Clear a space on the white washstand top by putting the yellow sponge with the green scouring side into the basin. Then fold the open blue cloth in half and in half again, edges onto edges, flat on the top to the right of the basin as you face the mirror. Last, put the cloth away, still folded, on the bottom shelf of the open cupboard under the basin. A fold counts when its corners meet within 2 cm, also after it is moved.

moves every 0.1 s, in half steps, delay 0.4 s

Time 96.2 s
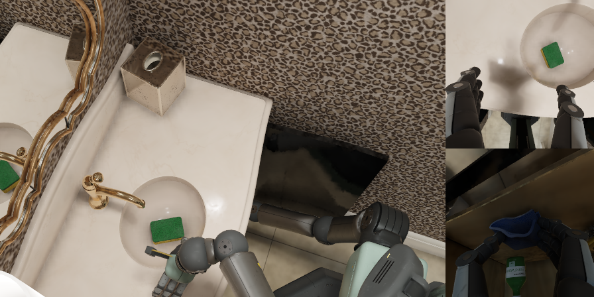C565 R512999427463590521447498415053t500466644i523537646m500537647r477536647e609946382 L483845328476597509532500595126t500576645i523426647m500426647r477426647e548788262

R495494489529500490500t500505500i500496500m500495500r500495500
R497494488528502488500t500505500i500496500m500495500r500496500
R496494486527504491500i500496500m500496500r500496500
R495494489525504492500t500504500i500496500m500496500r500496500
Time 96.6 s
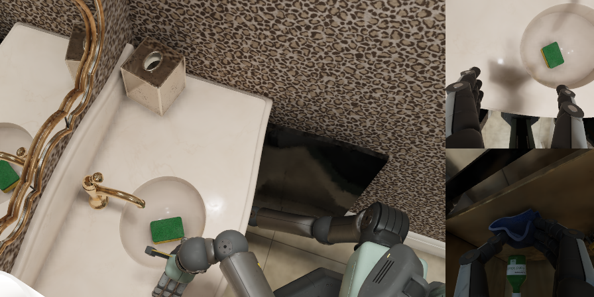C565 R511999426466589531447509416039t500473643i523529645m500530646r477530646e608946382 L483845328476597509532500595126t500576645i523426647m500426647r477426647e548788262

R498496489522504494500t500504500i500496500m500496500r500496500
R498494492516504495500
R500496496510502497500t500501500
Rt500499501
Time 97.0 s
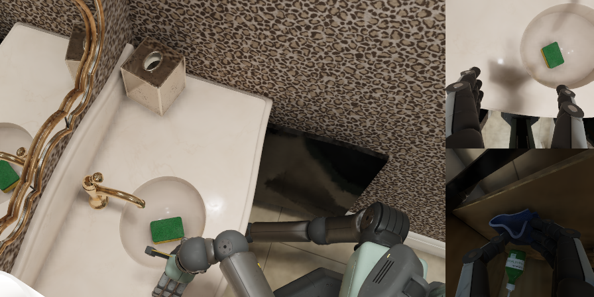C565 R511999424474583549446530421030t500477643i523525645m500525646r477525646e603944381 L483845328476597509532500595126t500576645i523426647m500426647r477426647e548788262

Ri500499501
Rt500498501m500500501r500500501
Rt500498501
R500498500498500501500
